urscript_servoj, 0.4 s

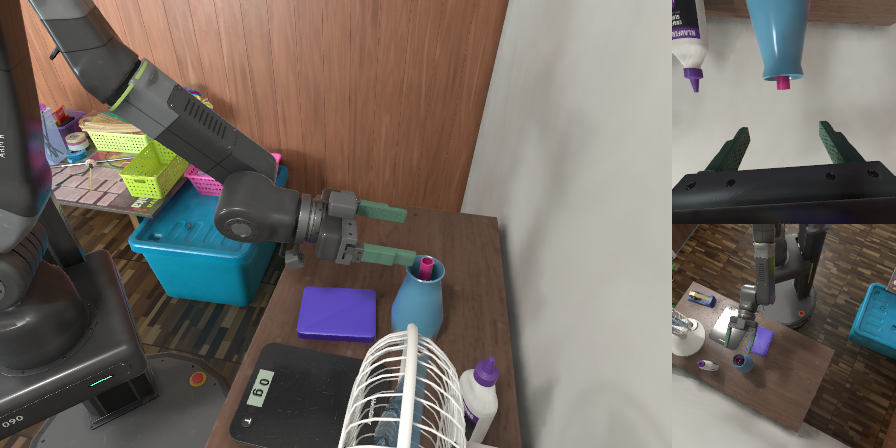R joints -70 32 105 20 -37 -15, 366 517 236, 52 82 -21, -85 53 -3, 86. Torso joints 390. Camera 706 193 639, -65 41 -64, 53 85 -1
servoj([-1.2146, 0.5660, 1.8410, 0.3444, -0.6475, -0.2592])
rq_move(56)
set_torso([0.390])

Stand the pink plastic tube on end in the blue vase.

servoj([-1.1975, 0.3973, 1.8446, 0.4814, -0.3253, -0.4024])
rq_move(1)
